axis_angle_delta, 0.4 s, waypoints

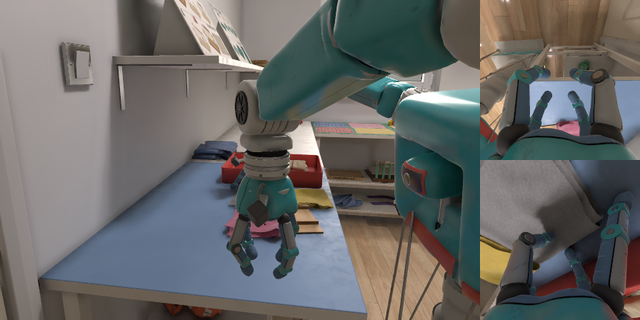R 475 -388 15, -7 1 -100, -5 -100 -1, 26, tips 0 -20 123, 90 0 114, 0 20 123, -92 0 112. L 424 224 120, -1 1 -100, 74 67 0, 43, tips 0 29 123, 28 0 123, 0 -28 123, -28 0 123. Base. Camera 405 646 371, 12 -96 -24, -99 -13 0

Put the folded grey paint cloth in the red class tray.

right position: 0.0 0.0 -0.3; gripper: 2.0; thumb: 0.0 0.4 -0.2; index: 0.6 0.0 -0.5; middle: 0.0 -0.6 -0.2; ring: -0.4 0.0 -0.3
left position: 0.0 0.0 0.0; gripper: 4.4; thumb: 0.0 0.1 0.0; index: 0.0 0.0 0.0; middle: 0.0 -0.1 0.0; ring: 0.0 0.0 0.0
base: 0.0 0.0 0.0
